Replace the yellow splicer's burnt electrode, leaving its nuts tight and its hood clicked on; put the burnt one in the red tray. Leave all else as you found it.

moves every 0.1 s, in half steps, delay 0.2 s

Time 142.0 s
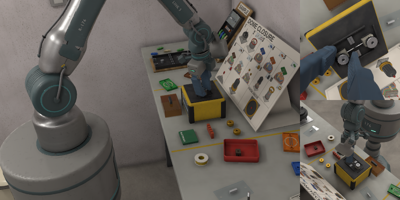C533 R536676536509598518546479586027e473543495

R482498498502374500500
R483498494502374500500
R485496490502374500500
R485498488500374500500
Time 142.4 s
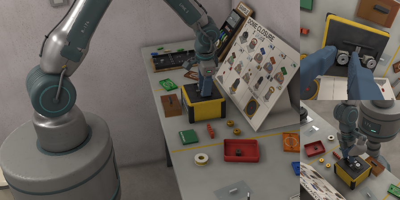C533 R533676537495598520477479595027e476545495

R487498486500374500500
R492498485500374500500
R496498483500374500500
R500498482500374500500
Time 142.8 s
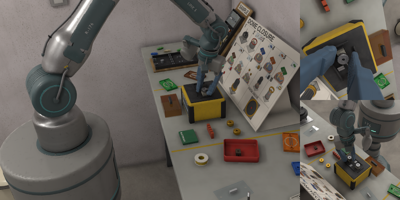C533 R531676535481598509412479542027e479549498

R502498482500374500500
R506498485500374500500
R508498485500376500500
R509498489500376500500
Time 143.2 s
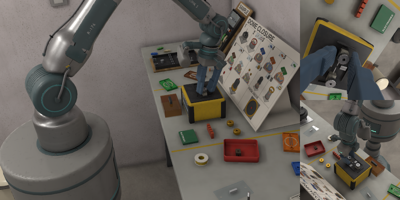C533 R531676532481598491411480459027e480551502

R513498491500376500500
R512498497500390500500
R508496501500416500473
R504496502500450500500
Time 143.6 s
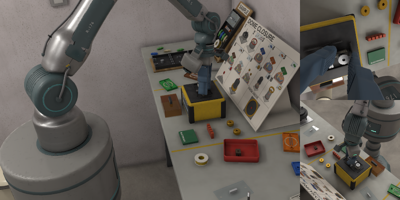C533 R533676529497598480485479403027e476549505

hold
hold
hold
R498498498500516500500
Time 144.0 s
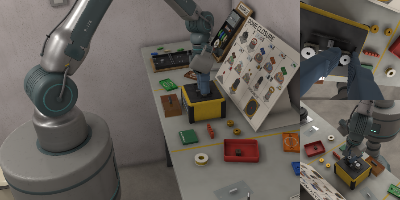C533 R534676530503598479515479403018e474548505

R494498499500542500500
R492498499500574500500
R490498501500598498500
R490498503500610498500
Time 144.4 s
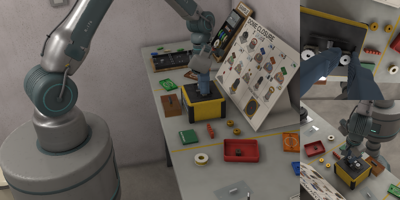C533 R534676530500598479503479402018e475549505

R489498505500614500500
R491498507500614500500
R491498509498616500500
R495498509498616500500
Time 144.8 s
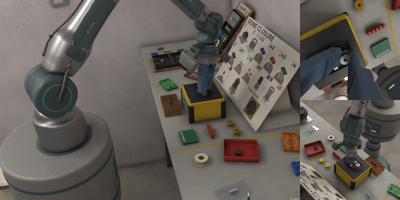C533 R532676531485598486430479431018e479551503

R497498510498614500500
R499498510500614500500
R501498510500614500500
R503498510500614500500
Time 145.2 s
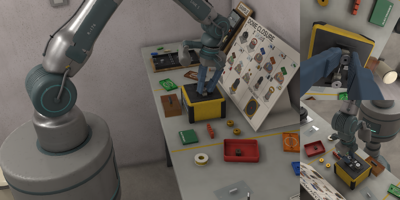C533 R531676533479598501402479503018e480550499

R503498508498614500500
R505498507498614500500
R507498505500614500500
R508498503500614500500
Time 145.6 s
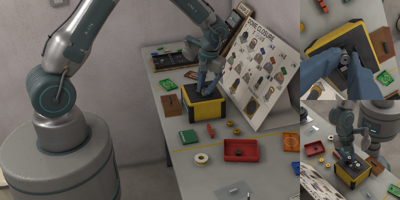C533 R532676535485598514427479565018e479548496

R508498501498614502500
R508498499498608502500
R506498497500600500500
R504498496500588500500
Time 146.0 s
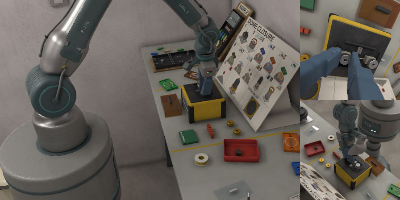C533 R534676536499598521496479598018e475544494

R504498496500574500500
R502498496500566500500
R502498496500564500500
R501498494500564500500
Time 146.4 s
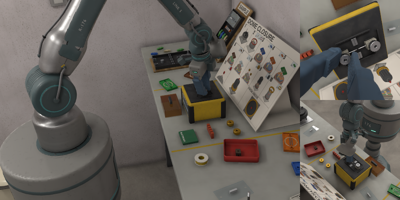C533 R536676535512598517555479581018e472542495

R501498494500564500500
R501498494500558500500
R498498496500548500500
R498498496500532500500
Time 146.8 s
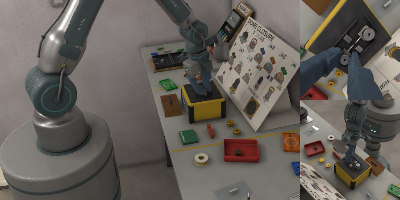C533 R537676534518598511584479550018e470541497

R498498498500516500500
hold
hold
R498498500500502500510
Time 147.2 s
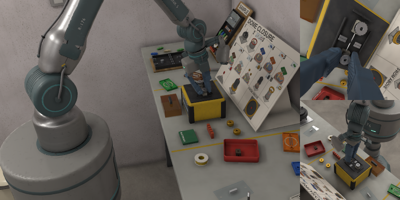C533 R537676534519598506593480529018e470542498

R498498500500502500508
hold
hold
hold
R498494498
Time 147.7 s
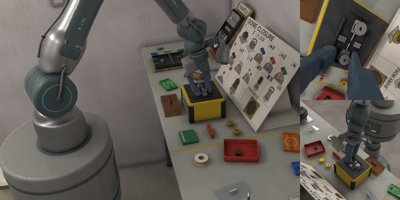C533 R537676534520598506594480528026e470542498

R498486498
R496468502500496500500
R485456508500486500505
R453462527500458502500
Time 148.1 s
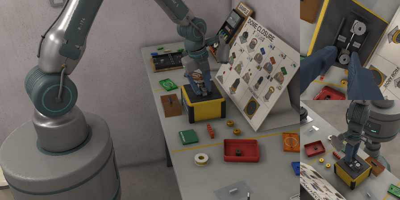C533 R537674534519598506594480529026e468541497

R420480545497430506513
R401496557495408505500
R400508559495398505508
R401522555495394507500
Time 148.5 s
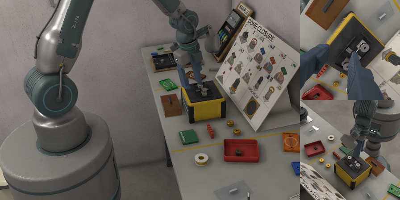C533 R524669542514598511574483565039e461537498

R405534551493396507505
R421552541493406505500
R442562529496422502500
R468556514498448502500
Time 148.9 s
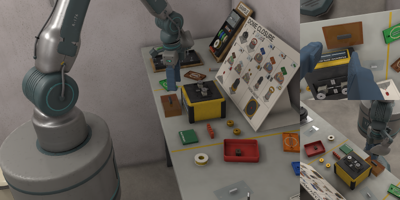C533 R507674552503599511521488597052e459537502

R485538504500470502500
R496516500
R498504498500496500500
hold
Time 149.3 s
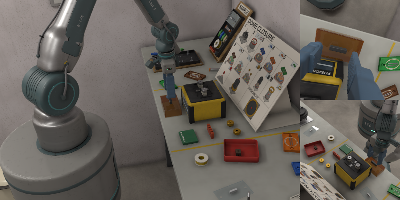C533 R501685555499600509488491599052e462543511

hold
R498500498
R498514496502500500500
R498528496502502500494
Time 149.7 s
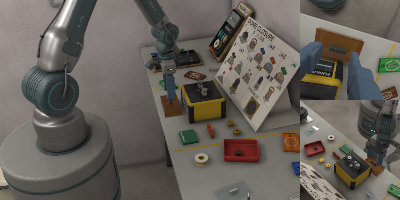C533 R501685555499600509487491599052e462543511

R498536496
R498530496
R499522494
R499512492
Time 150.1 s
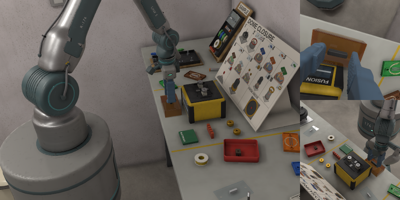C533 R501691555499600510488490599046e466547513

R501506494
hold
hold
R498498498500500500460
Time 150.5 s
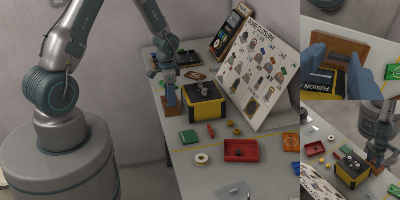C533 R502694554499600510488490599046e467548514

R498498498500500500460
R498498498500500500460
R498498498500500500490
R498498498500500500490
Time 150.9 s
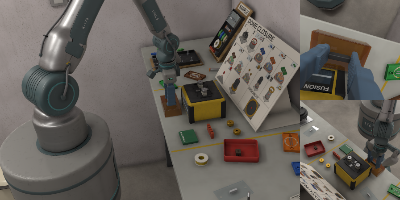C533 R501694554499600510488490599039e467548514

R498498498500500500490
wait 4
R500472498
R500442498
R500406498
R500388496
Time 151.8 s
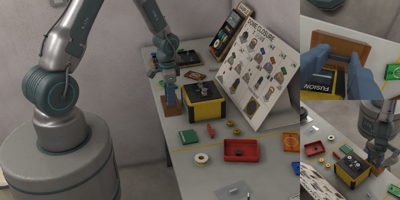C533 R501692554498600509488490599038e466547514

R515378494500498500500
R534384488
R569412480
R600446471
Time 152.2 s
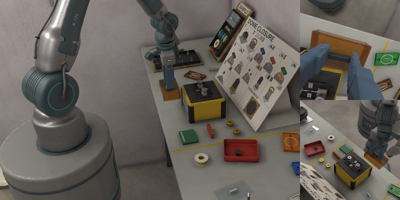C533 R503669554499600510487490599038e455535501

R619480468
R615500467500498500500
R581522475
R546538485
